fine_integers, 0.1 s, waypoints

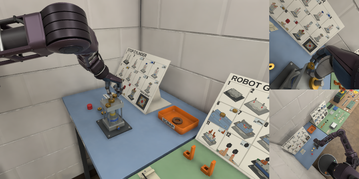R 528 -96 994, 0 -9 -100, 100 3 0, 19, tips 12 21 104, 20 53 105, 5 52 106, -9 34 56, -18 33 50. Base. Camera 275 -691 1328, 46 77 -44, 86 -52 -1
52765,-9611,99409,21433,22062,-945,1854,1244,2124,10434,1969,5303,10518,506,5172,10578,-859,3376,5571,-1771,3321,4983,0,0,0

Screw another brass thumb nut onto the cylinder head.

52799,-9599,99454,21344,22133,-939,1680,1247,2061,10424,1969,5018,10517,504,5144,10553,-868,3396,5511,-1777,3306,4823,-6,-1,3
